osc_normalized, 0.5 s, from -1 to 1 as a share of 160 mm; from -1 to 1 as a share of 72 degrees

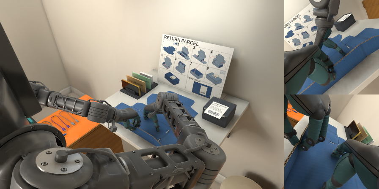R 561 35 836, 1 1 -100, 28 96 1, 90, tips 16 -5 125, 21 96 126, 4 103 125, -12 99 122. L 462 53 868, 19 -3 -98, -97 16 -19, 0, tips 16 -43 122, 21 -57 124, 4 -57 124, -13 -56 122. Base. Camera 30 -448 1525, 58 57 -58, 66 -74 -8

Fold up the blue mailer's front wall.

[0.006, -0.183, 0.453, 0.012, -0.008, -0.008, -0.90, -0.002, -0.100, -0.014, -0.001, 0.052, -0.008, -0.001, 0.000, -0.002, 0.000, -0.003, 0.000, -0.115, -0.019, 0.027, -0.009, 0.013, 0.001, 1.00, 0.009, -0.085, -0.045, -0.008, 0.065, -0.026, 0.001, 0.037, -0.014, 0.000, 0.017, 0.000, 0.000, 0.000, 0.000]
